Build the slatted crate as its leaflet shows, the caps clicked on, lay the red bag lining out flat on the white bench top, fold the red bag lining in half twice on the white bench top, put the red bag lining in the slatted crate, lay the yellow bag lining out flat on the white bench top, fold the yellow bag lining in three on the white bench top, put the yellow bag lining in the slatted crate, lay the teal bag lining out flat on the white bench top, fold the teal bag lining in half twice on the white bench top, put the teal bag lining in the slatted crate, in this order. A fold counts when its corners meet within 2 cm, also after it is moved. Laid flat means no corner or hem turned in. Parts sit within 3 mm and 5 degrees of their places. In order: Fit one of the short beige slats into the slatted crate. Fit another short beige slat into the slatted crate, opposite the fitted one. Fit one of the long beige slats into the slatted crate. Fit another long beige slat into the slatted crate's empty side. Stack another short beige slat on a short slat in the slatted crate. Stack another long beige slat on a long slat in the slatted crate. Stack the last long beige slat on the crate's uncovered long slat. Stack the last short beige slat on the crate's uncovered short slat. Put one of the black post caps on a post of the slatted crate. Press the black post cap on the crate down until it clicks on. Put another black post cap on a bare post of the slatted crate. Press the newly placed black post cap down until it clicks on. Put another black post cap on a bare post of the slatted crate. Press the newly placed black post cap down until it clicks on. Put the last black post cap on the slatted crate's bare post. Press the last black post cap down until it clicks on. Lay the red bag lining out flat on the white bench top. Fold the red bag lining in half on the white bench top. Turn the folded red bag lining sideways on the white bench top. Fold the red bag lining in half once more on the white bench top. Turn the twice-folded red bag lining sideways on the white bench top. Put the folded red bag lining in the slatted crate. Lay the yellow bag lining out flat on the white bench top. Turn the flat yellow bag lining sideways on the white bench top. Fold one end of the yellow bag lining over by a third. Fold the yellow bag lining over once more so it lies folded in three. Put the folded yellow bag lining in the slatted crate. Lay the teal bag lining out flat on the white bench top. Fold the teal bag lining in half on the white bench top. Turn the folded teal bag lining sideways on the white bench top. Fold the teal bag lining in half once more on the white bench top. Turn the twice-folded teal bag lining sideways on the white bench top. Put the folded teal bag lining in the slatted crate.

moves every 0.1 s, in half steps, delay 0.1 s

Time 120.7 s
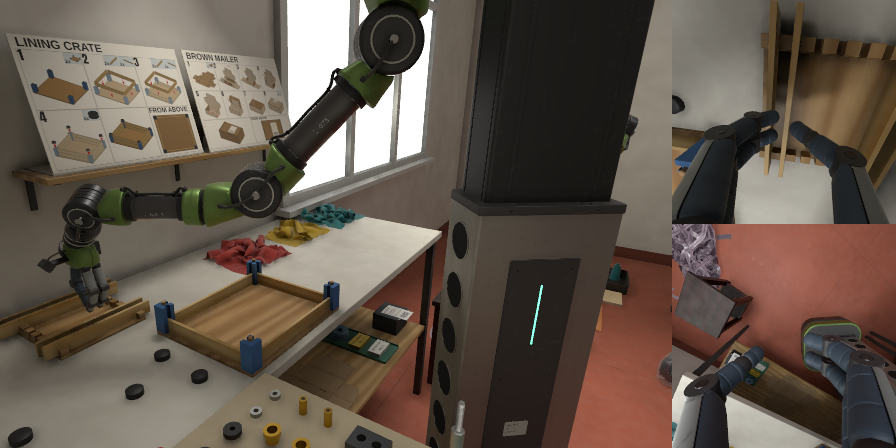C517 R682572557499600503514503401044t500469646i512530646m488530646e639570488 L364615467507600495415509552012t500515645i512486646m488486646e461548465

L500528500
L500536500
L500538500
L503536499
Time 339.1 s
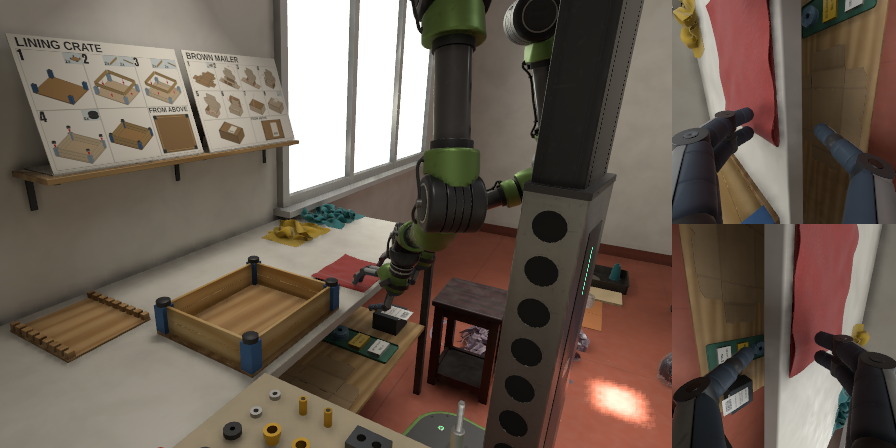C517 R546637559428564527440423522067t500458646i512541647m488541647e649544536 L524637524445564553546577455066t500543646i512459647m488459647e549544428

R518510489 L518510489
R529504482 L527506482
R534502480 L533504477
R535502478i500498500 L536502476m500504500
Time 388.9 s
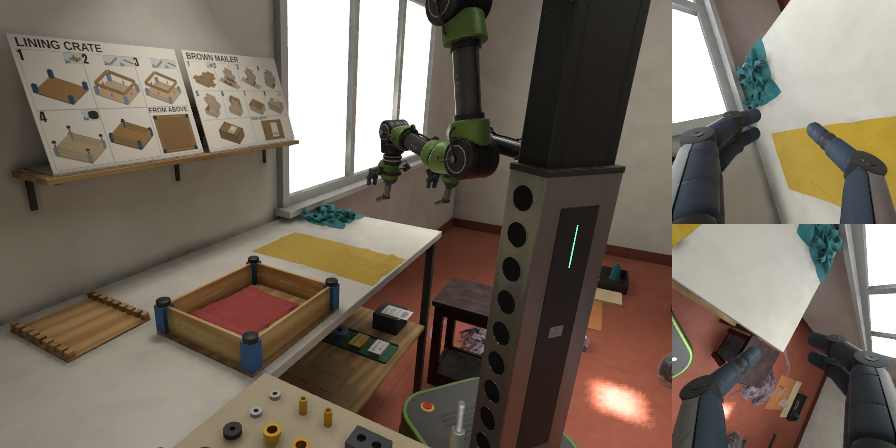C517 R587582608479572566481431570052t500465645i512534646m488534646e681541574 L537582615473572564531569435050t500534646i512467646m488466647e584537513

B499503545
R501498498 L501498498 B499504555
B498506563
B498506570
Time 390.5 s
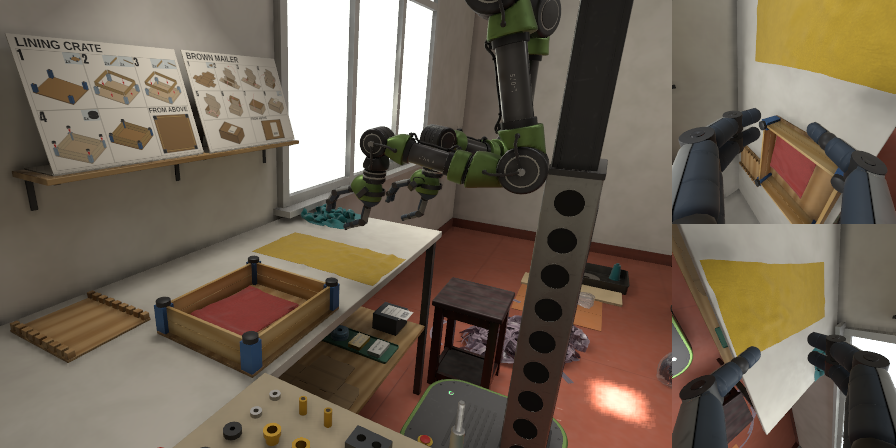C517 R549582560443572539442431544052t500465645i512534646m488534646e643541590 L504582535440572534564569467050t500534646i512467646m488466647e603537483

hold
hold
hold
hold
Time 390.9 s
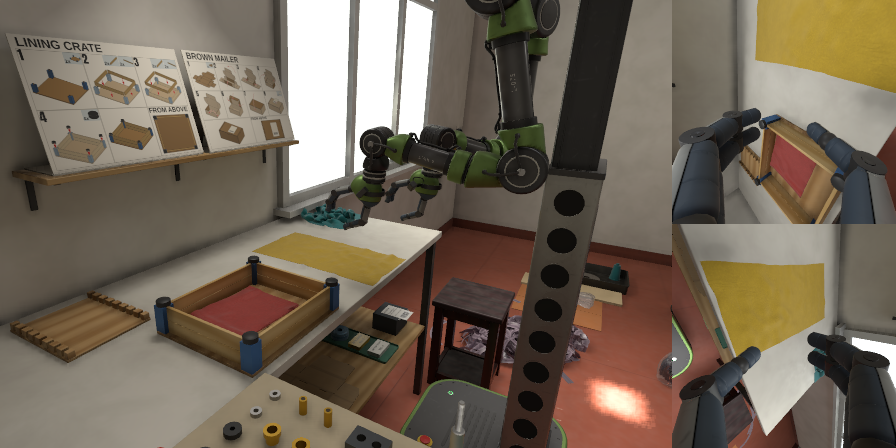C517 R548582560443572539442431544052t500465645i512534646m488534646e643541590 L504582535440572534564569467050t500534646i512467646m488466647e603537483

R506510506 L511508499
R512524515501498503500 L523520501501502503500
R523548531503496503500 L545544505501502504500
R533570545506494506500 L565562507502504507500
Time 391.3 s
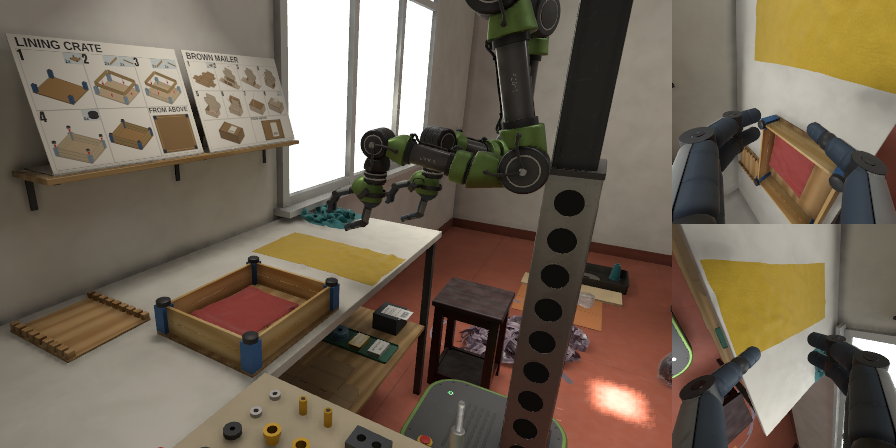C517 R549585562443572539443430543052t500465645i512534646m488534646e646541592 L506584535440572535564570467050t500534646i512467646m488466647e606536481

R541592558508494507500 L586582508503506510500
R547608567508492509500 L599594508505506510500
R547618567508492509500 L603602508505506510500
R543624561508492509500 L599608506503506510500
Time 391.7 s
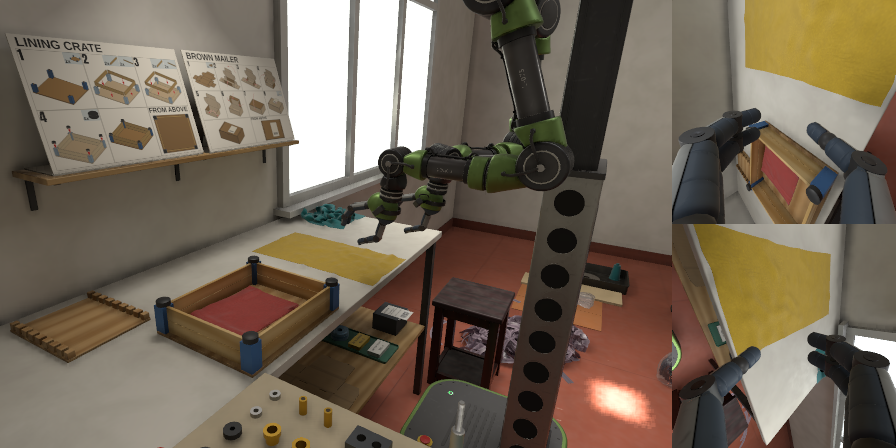C517 R555600571438568540444427538052t500465645i512534646m488534646e656539597 L519597537437568537559573467050t500534646i512467646m488466647e612532469

R533628547 L583616505504506508500
R523630531503496503500 L564622503503504505500
R511618517 L539622503
R506598508 L523614501501502503500
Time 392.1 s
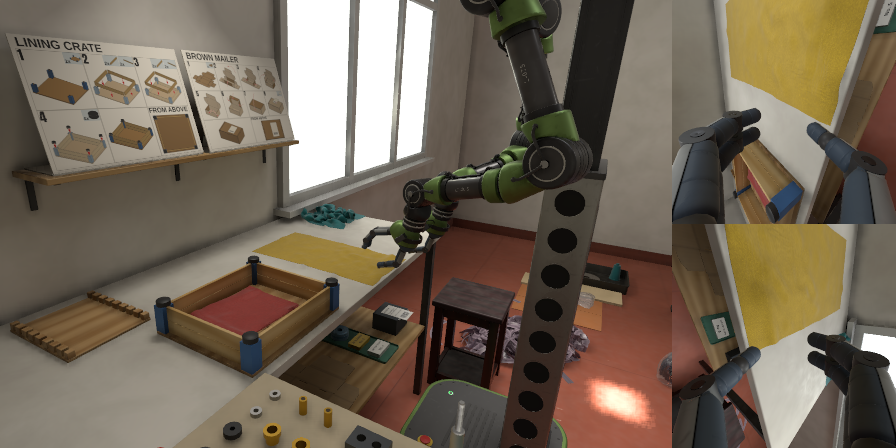C517 R561621578435564540445423534052t500465645i512534646m488534646e658539597 L532616538435565540555576466050t500534646i512467646m488466647e606531460

R501566503500500500500 L510592501
R502540501 L504566499
L502536501
hold
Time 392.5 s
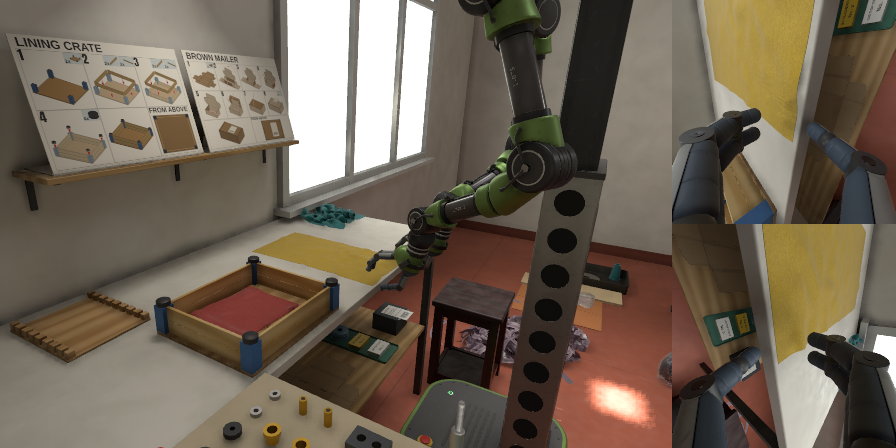C517 R561632579435564540446423534052t500465645i512534646m488534646e654539595 L534631538434564540554577466050t500534646i512467646m488466647e602533464

R502502501 L502504501
hold
hold
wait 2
L500500500
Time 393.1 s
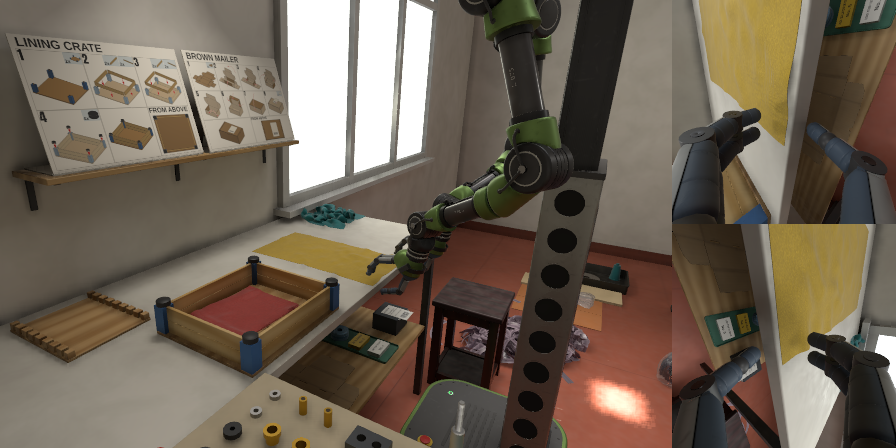C517 R561632579435564540445423534052t500465645i512534646m488534646e654539595 L534632538435564541554577466050t500534646i512467646m488466647e602533464

R501500498
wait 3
R501512498 L499512496
R501522498 L498524493
R501532498 L499532491
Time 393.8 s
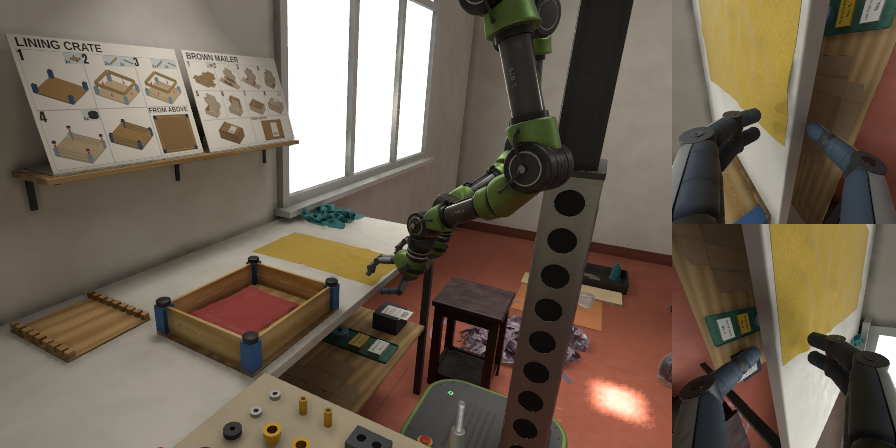C517 R561633579435564540445423534052t500465645i512534646m488534646e653540595 L534633538435564541554577466050t500534646i512467646m488466647e602533465

R501532496 L500532494
R506524494 L507524492
R514512490 L512514489
R522504486 L522506484
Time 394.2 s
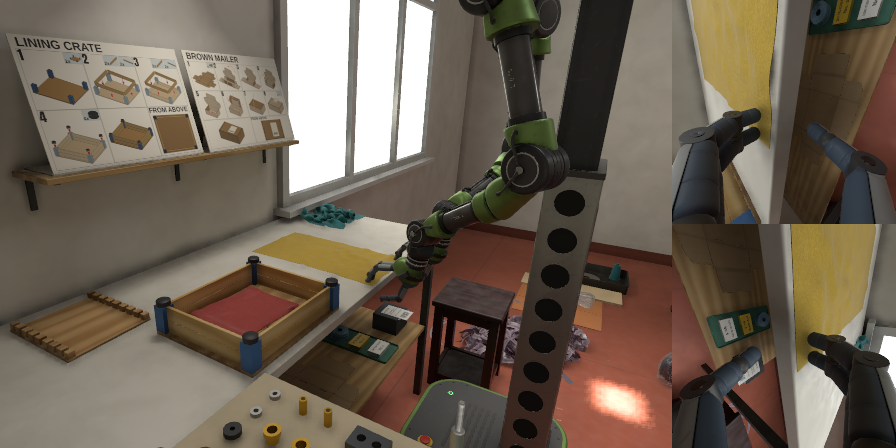C517 R561638578435564540446423534052t500465645i512534646m488534646e651540594 L534638537434564541554577466051t500534646i512466646m488466647e601534467

R529502484 L529502482499500497500m500502500
R526500486i500498500m500498500 L527500484i500503500
R518498491t500504500i500496500m500496500 L517498489t500495500i500505500m500505500
R508496496t500512500i500488500m500488500 L508496494t500488500i500512500m500512500
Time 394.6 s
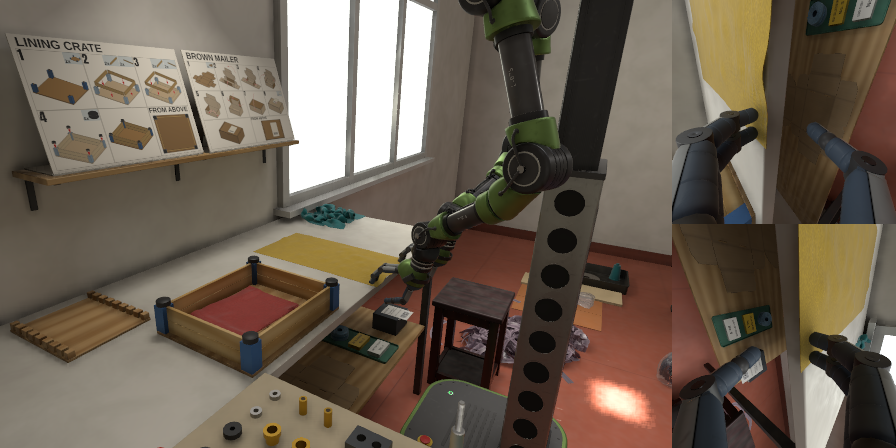C517 R565638576435564540446423534053t500465645i512535646m488535646e652540596 L538638535435564541554577466053t500534646i512464646m488463647e601533464

R500494500t500512500i500488500m500488500 L500494500t500488500m500512500
R497494503t500512500i500488500m500488500 L499494502t500487500i500512500m500512500
R497494503t500501499i500498499m500497499 L498496499t500494500i500513500m500500499
R497496503t500506498i500493498m500493498 L498496499t500494499i500513499m500498499
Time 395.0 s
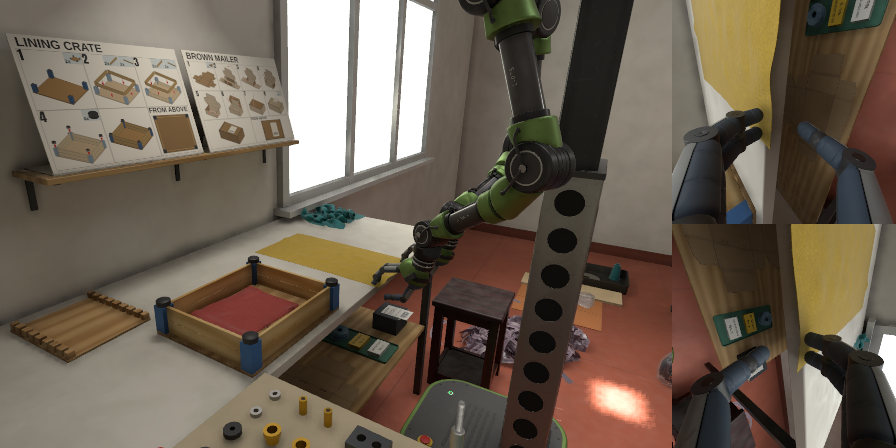C517 R565637575435564540446423534036t500477646i512530647m488529647e653539596 L538637534435564541555577466035t500522646i512470647m488469647e602533463

R497494503t500511496i500488497m500489497 L498496499t500497499i500504499m500504499
R495494503t500516495i500486497m500486497 L497496501t500494498i500506498m500508499
R495494503t500501502i500495501m500495501 L497496501
R497494503t500494503i500498501m500501501 L497494503t500495498i500506498m500507499
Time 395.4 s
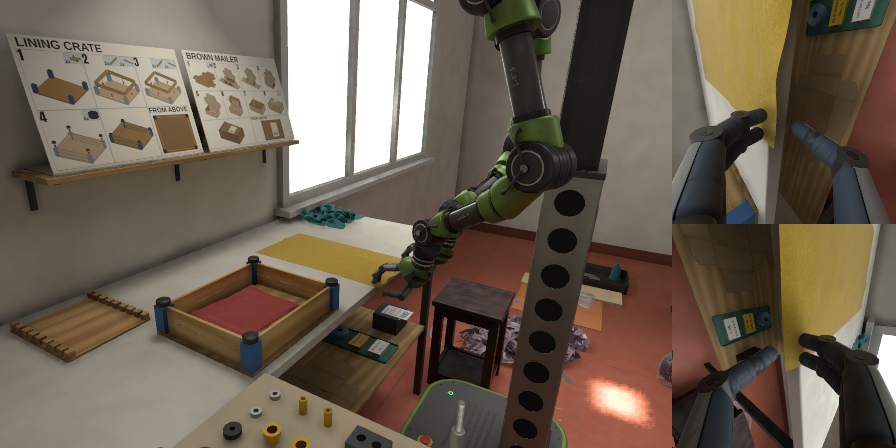C517 R564636576435564540446423534015t500489642i512522645m488521645e653539596 L537636534435564541555577466024t500515645i512474647m488473646e602533463

R497494503t500498502i500497500m500497500 L497492503t500496499i500506499m500506499
R495494503t500509496i500491497m500491497 L497492503t500503501i500505500m500506500
R495492503t500512495i500491497m500490497 L497492503t500500502m500503501
R497492503t500501502i500497501m500497501 L497492501t500500502i500504501m500503501
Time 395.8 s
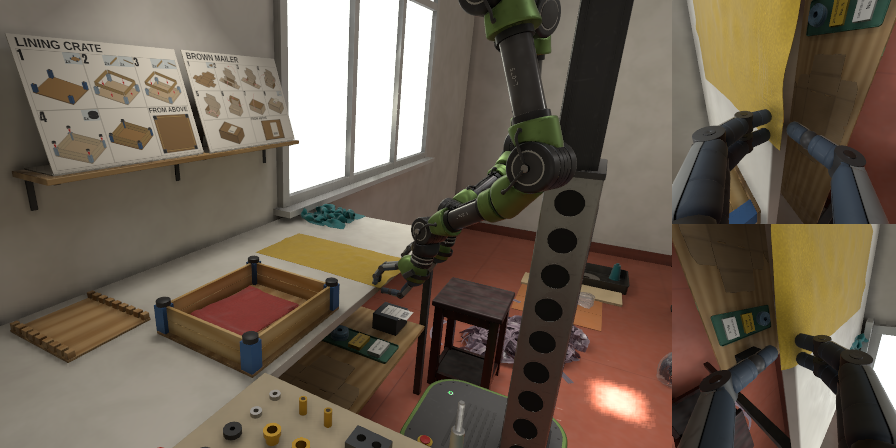C517 R564635576435564540445423534015t500487644i512519646m488519646e654539596 L537635535435565540555576466016t500512643i512479646m488479646e603533463

R499492504t500497504i500499502m500499502 L497492501i500504500m500504500
R499492502t500497504i500500502m500500502 L497492501t500496500i500505500m500505500
R497492501t500502502i500497501m500497501 L497492501t500495500i500505500m500505500
Rt500504500i500495500m500495500 Li500505500m500505500
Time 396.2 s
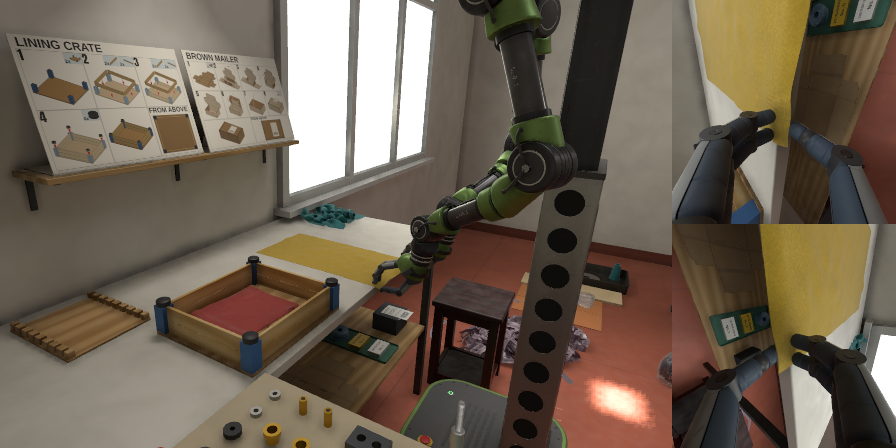C517 R563634577435564540445423534010t500489645i512515646m488515646e654539596 L536634535435565540555576466012t500512645i512483647m488483646e603532463

R499496502t500505500i500495500m500495500 L500496500t500496500i500505500m500505500
R500498500t500506500i500494500m500495500 Lt500495500i500505500m500505500
Rt500505500i500495500m500495500 L500498500i500505500m500505500
Rt500505500i500495500m500494500 Lt500495500i500505500m500505500
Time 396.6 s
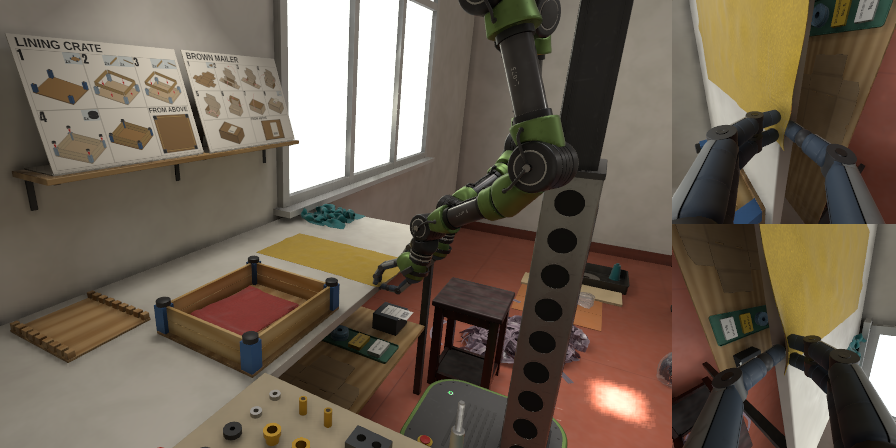C517 R563633577435564540445423534000t500494646i512510647m488511647e654539596 L536633535435565540555576466000t500506645i512489647m488488647e603532463

Ri500494499m500493499 Lt500500499i500506500m500506500
Ri500493499m500492499 Lt500500499i500507499m500507499
Rt500503498i500495499m500496498 Li500503499m500508499
Rt500510495i500493497m500492496 Lt500497499i500504498m500504498
Rt500516492i500488494m500487494 Lt500492497i500507497m500507497
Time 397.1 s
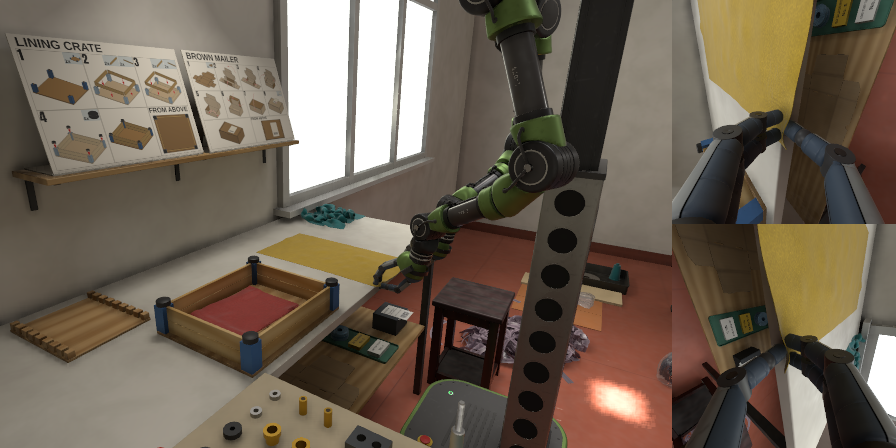C517 R563633577435564540446423534000t500494647i512509648m488509648e654539596 L536633535435564540555577466000t500507646i512491648m488491648e603532463

R502496501t500519490i500485493m500484493 L503498499
R504488499 L503488499
R507470498t500516491i500487494m500486494 L506470496t500494497
R510448495t500516491i500486494m500486494 L508448494
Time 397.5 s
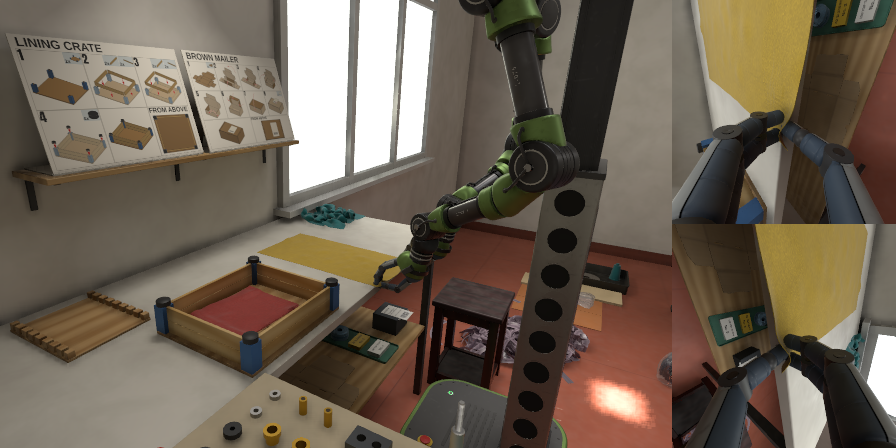C517 R563632577435564540445423534000t500497646i512508647m488508647e655539597 L536632535435564540555576466000t500505646i512492647m488492647e604532462

R513424494t500517491 L513424492501500503500t500493497i500506497m500506497
R515402492501500503500 L514402490i500507497m500507497
R515384492503500505500 L513384492503500505500t500492496
R515372492 L511372493503500505500t500491496i500508497m500508497
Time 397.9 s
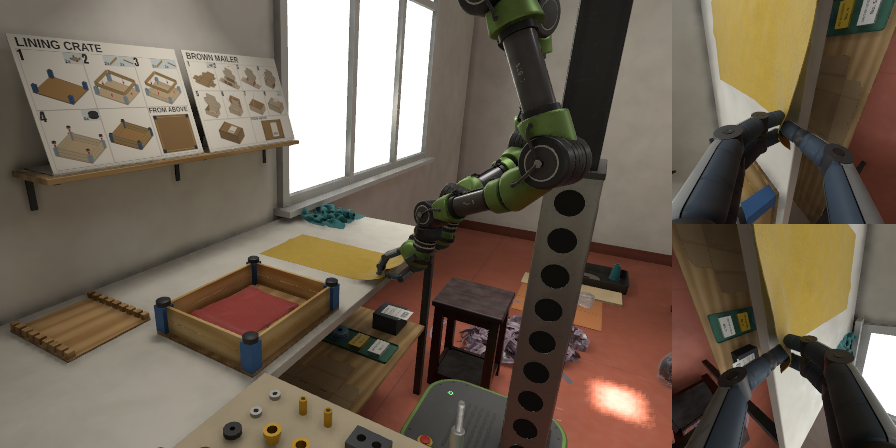C517 R565619576434564540446423534000t500497646i512508647m488506647e661537602 L538619534435564541554577466000t500505645i512493647m488493647e608527454

R513366494504500506500 L511366493503500505500t500490495m500509496
R511362493504500506500 L511362493503500505500i500509496
R510364495504500506500 L511362493504500506500t500489495i500510496m500510496
R510366495 L510366495504500506500t500488494m500510495
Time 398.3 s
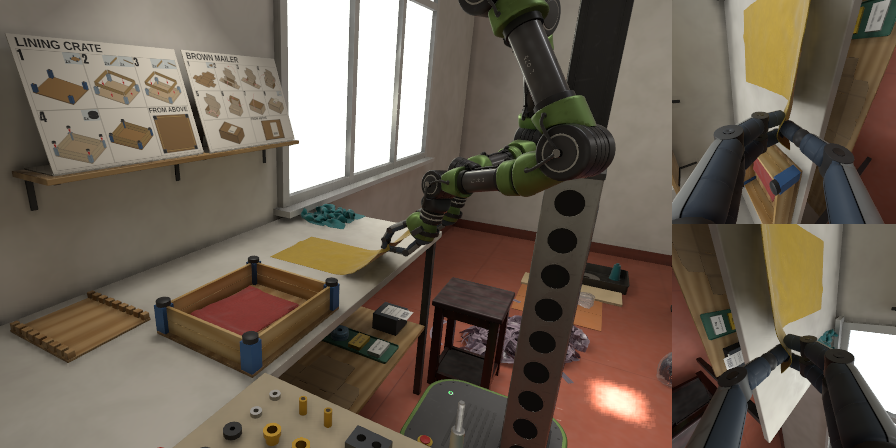C517 R567600575433562541447421532000t500497646i512508647m488506647e665536606 L540600533434562541553578467000t500505645i512493647m488493647e609522446

R507388498 L505388497t500487493i500511495m500511495
R497424503500502500500 L497424503498500499500t500486493m500512495
R483474511494502492500 L484476509492500491500i500512495
R468526521489500482500 L468526521489500482500
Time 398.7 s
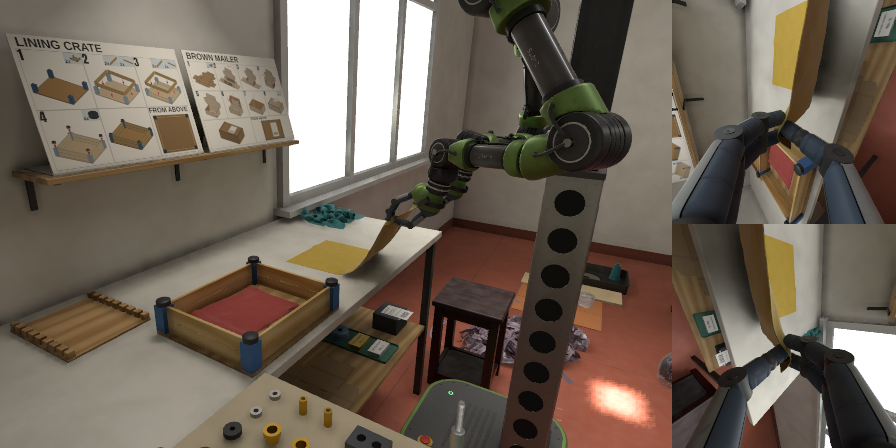C517 R568581574432561541448420532000t500497646i512508647m488506647e666535608 L541581532433561542551580468000t500505645i512493647m488493647e610517440

R455564527486500474500 L454564529484500473500
R447588533481500468500 L446586534481500468500
R442592535478500465500 L443592538478500465500
R441588537477500463500 L441590537477500463500
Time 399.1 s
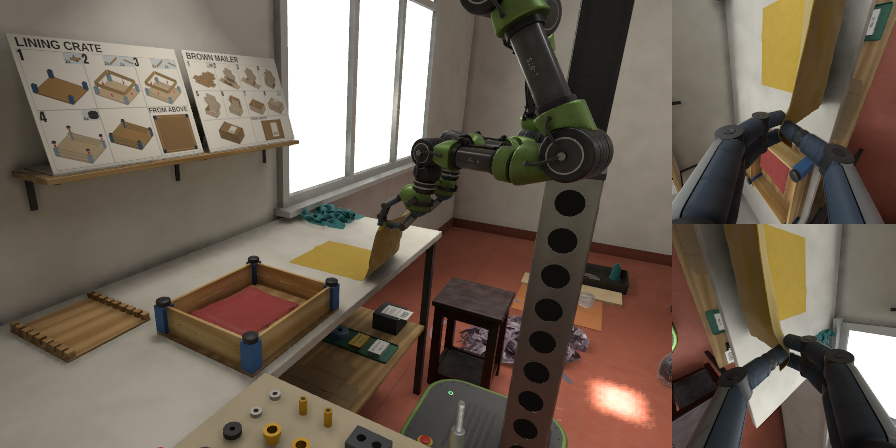C517 R563588578440571537439430537000t500497646i512508647m488506647e663537599 L535589536441571537561570462000t500505645i512494647m488493647e612526456

R447574533478500465500 L445574532478500465500
R457554526482500471500 L457554526482500471500m500512494
R473534518487500481500 L471532516488500479500
L487516508
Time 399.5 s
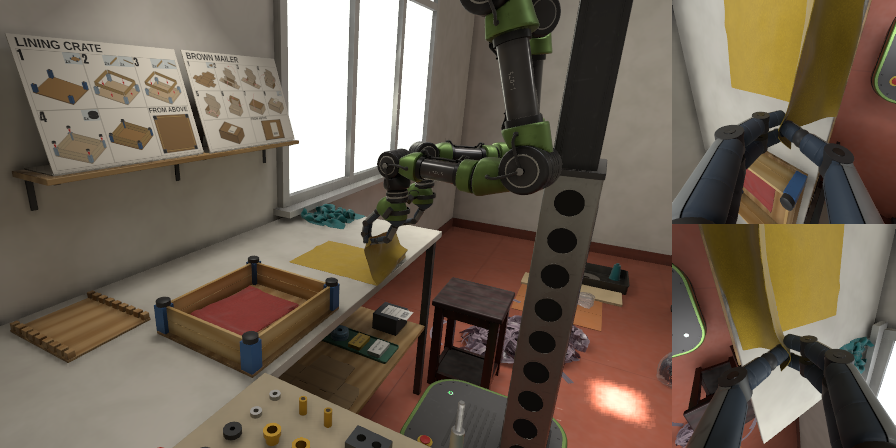C517 R554602583456586527427448545000t500497646i512508647m488506647e651540590 L526602541456585528572552455000t500505645i512494647m488493647e601536475

L497504503
R503500499
hold
hold
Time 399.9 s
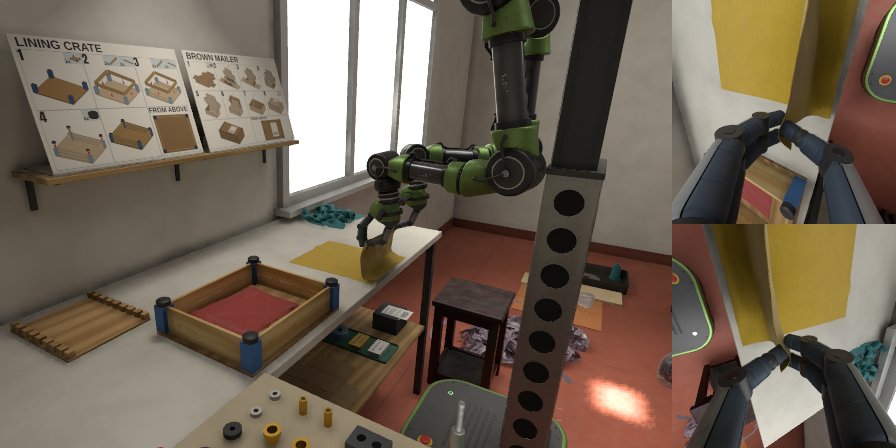C517 R552604584460588525425453546000t500497646i512508647m488506647e647541589 L525604542460588525575547453000t500504645i512494647m488493647e598538479

hold
hold
hold
hold
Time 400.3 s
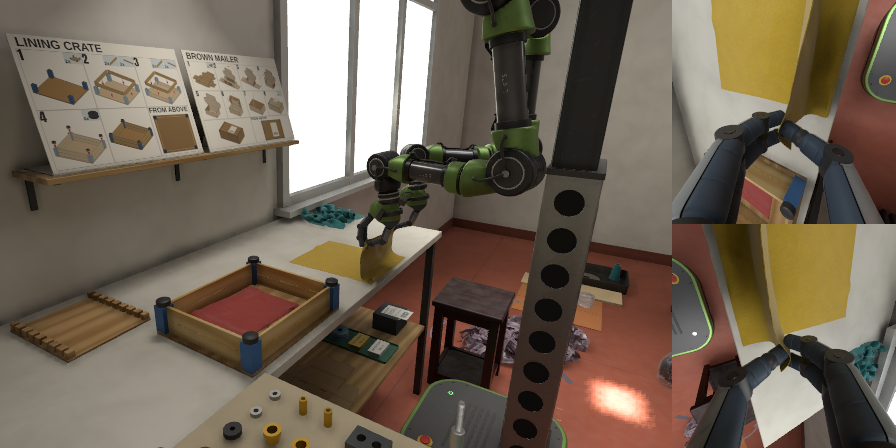C517 R552604584460588525425453546000t500497646i512508647m488506647e647541589 L525604542460588525575547453000t500504645i512494647m488493647e598538479

hold
R496504507498500499500 L499504504498500499500
R489512515499500497500 L494512511
R476526528497500495500 L482526521497498497500
R464542536494500492500 L471540530494498492500
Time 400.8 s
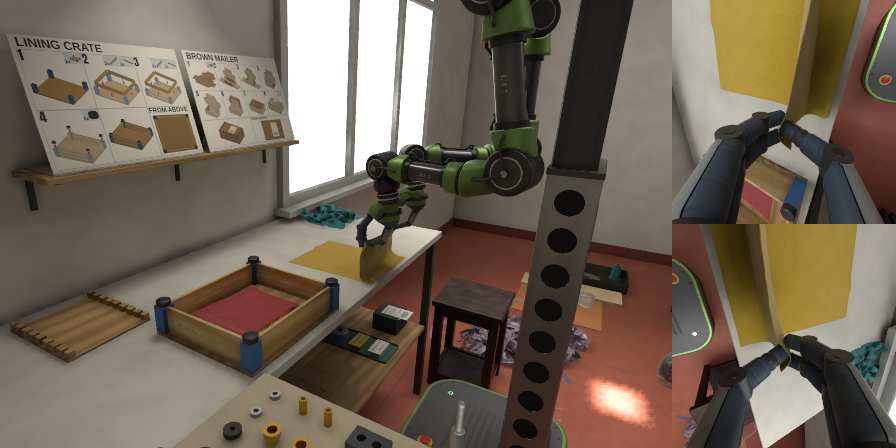C517 R550606586461589524424454547000t500497646i512508647m488506647e644541588 L524606543461589524575546453000t500504645i512494647m488493647e596539481

R455556540492500487500 L461554535492500487500
R450566540491500484500 L454564535491500484500
R450570536489500482500 L452568535489500482500
R453568533489500482500 L454568531489500482500
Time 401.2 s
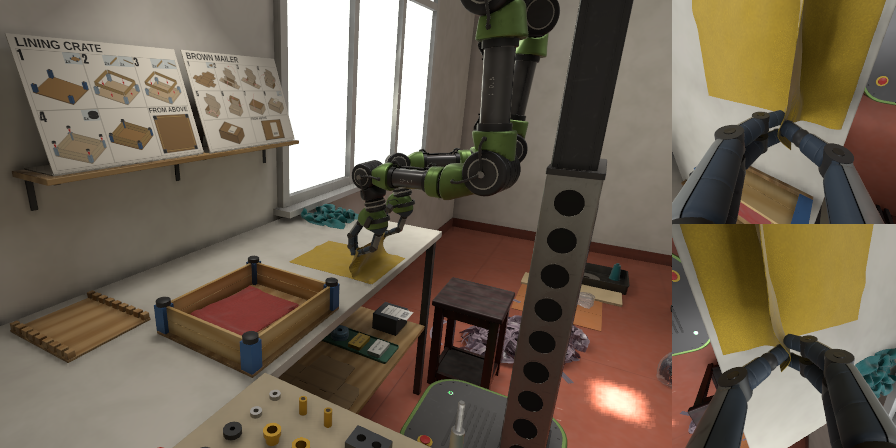C517 R543616592468593519421463549000t500497646i512508647m488507647e631541588 L517616549468593520579537451000t500504645i512494647m488493647e584541491

R459562526491500484500 L459562526491500484500
R465554522493500489500 L465554522493500489500t500486493
R473546518496500492500 L473544516494500492500
R480536514 L479534512
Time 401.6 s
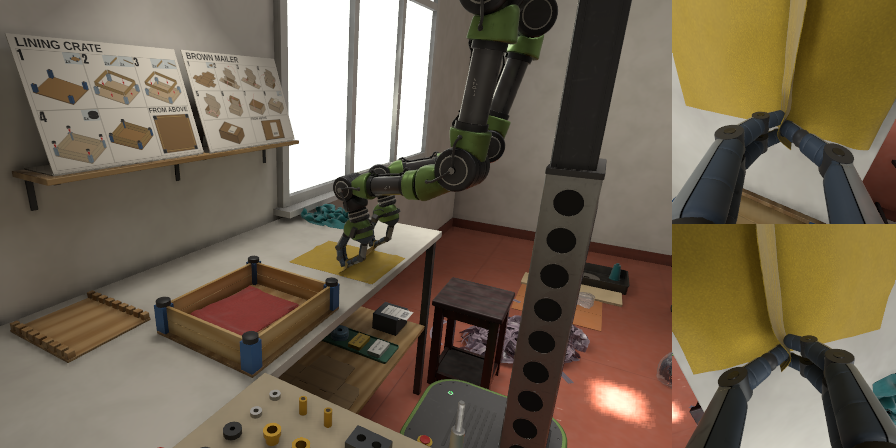C517 R537625596475596515419471550000t500497646i512508648m488507647e619539589 L511625553475596516581530450000t500504645i512494647m488493647e575541499

R486524510499500497500 L486524510
R491514508t500516491 L489514507
R492504506t500509494i500491495m500493496 L492506504t500493495i500506496m500507496
R494500504t500495498i500501498m500503498 L492500504t500505499i500497499m500497499
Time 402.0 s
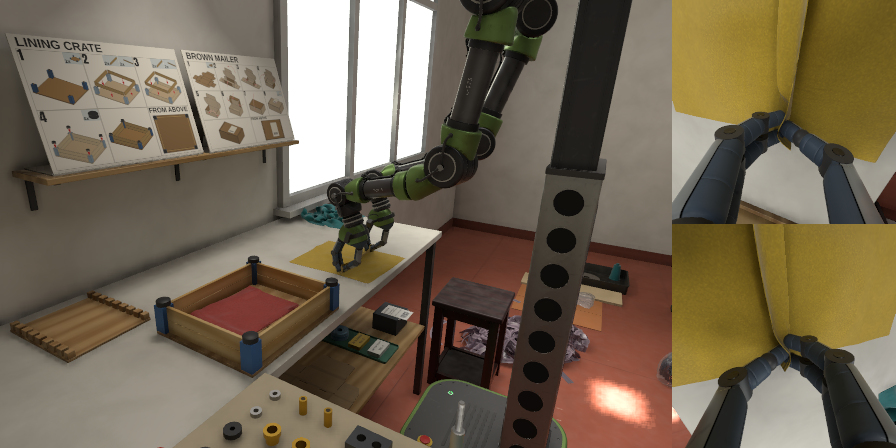C517 R534629598477596514418472550000t500497646i512508647m488507647e612537591 L508629555477596514582527449000t500504645i512494647m488493647e569540504

R494498504t500486500i500508499m500510500 L492496506t500513501i500490500m500491500
R492494506t500484501i500509500m500511501 L492492506t500514501i500489500m500490500
R489480507501500503500t500486501i500509501m500510501 L489480507501500503500t500512502i500491501
R487466508503500505500t500494500i500504500m500504500 L489468509503500505500t500505500
